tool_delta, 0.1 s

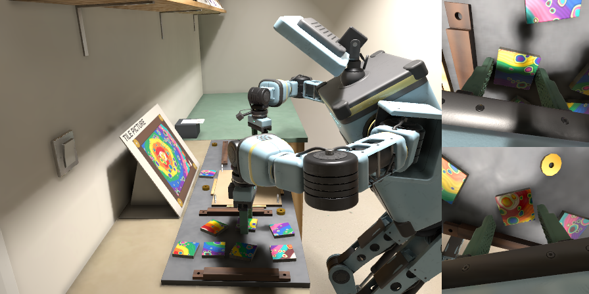R 138 501 1437, 0 100 1, -44 -1 90, 63. L 45 530 876, 0 100 0, -22 0 -97, 63. Base. Camera 558, -2 33 94, 100 5 0

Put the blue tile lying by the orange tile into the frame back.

R500500500 L500500500500500500481 B500500500
